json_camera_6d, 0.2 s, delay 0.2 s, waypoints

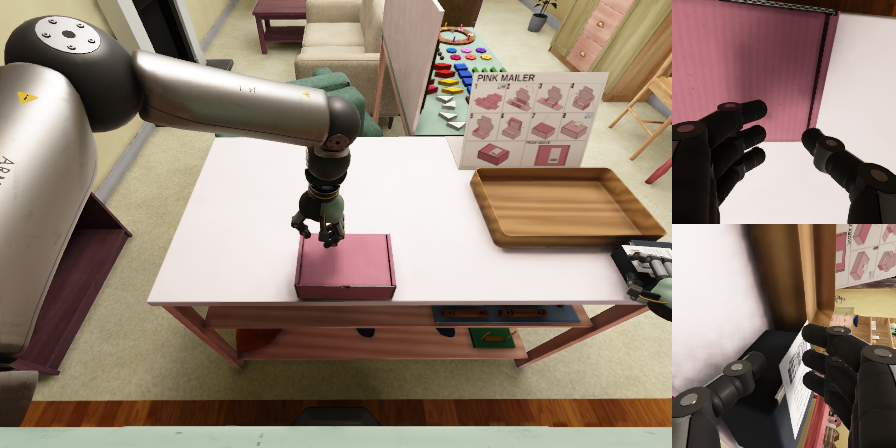R 718 108 689, 22 -44 87, 10 -88 -47, 30, tips 0 -24 145, 23 23 146, 0 23 146, -23 23 146. L -43 23 680, -12 58 80, -99 -8 -9, 29, tips 0 24 145, 23 -23 146, 0 -23 147, -23 -23 146. Base. Head 0 52. Camera 1486, 0 -62 -79
{"right": {"position": [0.718, 0.108, 0.689], "rotation": [-0.971, -0.186, 0.150, 0.096, -0.879, -0.467], "gripper": 0.030, "thumb": [0.000, -0.024, 0.145], "index": [0.023, 0.023, 0.146], "middle": [0.000, 0.023, 0.146], "ring": [-0.023, 0.023, 0.146]}, "left": {"position": [-0.043, 0.023, 0.680], "rotation": [-0.012, 0.808, -0.589, -0.992, -0.083, -0.094], "gripper": 0.029, "thumb": [0.000, 0.024, 0.145], "index": [0.023, -0.023, 0.146], "middle": [0.000, -0.023, 0.147], "ring": [-0.023, -0.023, 0.146]}, "base": [0.000, 0.000, 0.000], "head": [0.000, 0.902]}

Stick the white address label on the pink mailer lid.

{"right": {"position": [0.718, 0.106, 0.691], "rotation": [-0.974, -0.174, 0.143, 0.090, -0.882, -0.462], "gripper": 0.030, "thumb": [0.000, -0.025, 0.146], "index": [0.023, 0.023, 0.146], "middle": [0.000, 0.023, 0.146], "ring": [-0.023, 0.023, 0.146]}, "left": {"position": [-0.042, 0.023, 0.680], "rotation": [-0.019, 0.809, -0.588, -0.992, -0.090, -0.091], "gripper": 0.030, "thumb": [0.000, 0.025, 0.145], "index": [0.023, -0.023, 0.146], "middle": [0.000, -0.023, 0.146], "ring": [-0.023, -0.023, 0.146]}, "base": [0.000, 0.000, 0.000], "head": [-0.002, 0.902]}
